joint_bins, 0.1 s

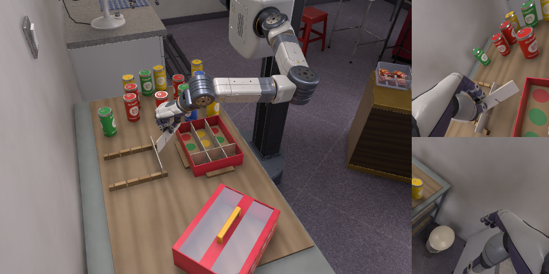R joints 109 69 -77 121 -97 90 -130, 480 -288 1133, 0 0 -100, 100 0 0, 96, tips 15 -12 123, 21 106 124, 4 106 125, -13 107 122, -28 104 102. L joints 64 75 -56 85 106 -62 -39, 573 443 967, 9 -3 -99, -75 65 -9, 0, tips 15 -41 124, 24 -53 126, 6 -53 125, -10 -42 56, -22 -41 51. Torso joints 649. Camera 736 1254 1649, -26 -71 -66, -94 34 0

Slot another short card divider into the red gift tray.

128 128 128 128 128 128 128 255 128 128 128 128 128 128 128 128 128 128 128 128 128 128 128 124 133 130 131 137 124 112 0 128 128 128 128 128 128 128 128 128 128 128 128 128 128 128 128
